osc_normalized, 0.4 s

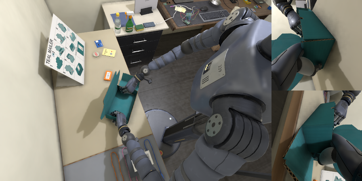R 464 -28 839, 68 19 -71, -20 98 7, 0, tips 16 41 123, 20 53 126, 4 53 125, -13 52 121, -28 53 109. L 433 193 849, 73 4 -68, -8 100 -3, 8, tips 18 -38 123, 22 -61 125, 4 -61 124, -13 -60 121, -27 -59 109. Base. Camera 313 380 1747, 6 -44 -90, -92 -38 12

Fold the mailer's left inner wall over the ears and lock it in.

[0.000, 0.000, 0.000, 0.000, 0.000, 0.000, 1.00, 0.000, 0.000, 0.000, 0.000, 0.000, 0.000, 0.000, 0.000, 0.000, 0.000, 0.000, 0.000, 0.000, 0.000, 0.000, 0.002, 0.005, -0.052, 0.000, 0.000, 0.000, 1.00, 0.004, -0.008, 0.001, -0.001, 0.006, 0.005, -0.001, 0.013, 0.003, 0.000, 0.000, 0.000, 0.000, 0.000, 0.000, 0.000, 0.000, 0.000]
